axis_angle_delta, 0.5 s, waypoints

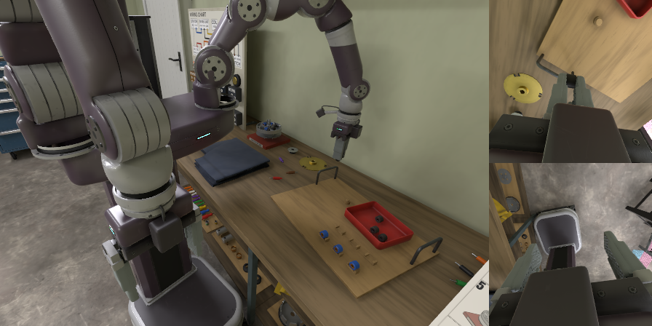R 377 -170 236, 0 0 -100, 0 -100 0, 94. L 328 493 151, -1 0 -100, 5 -100 0, 14. Base. Camera 627 -252 555, -61 60 -51, 70 72 1

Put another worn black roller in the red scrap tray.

right position: 0.0 0.0 0.0; rotation: 0.95 -0.31 -0.06 0.1
left position: 13.9 -3.7 -1.7; rotation: -0.02 -0.01 -1.00 14.5; gripper: 0.0
base: 0.0 0.0 0.0
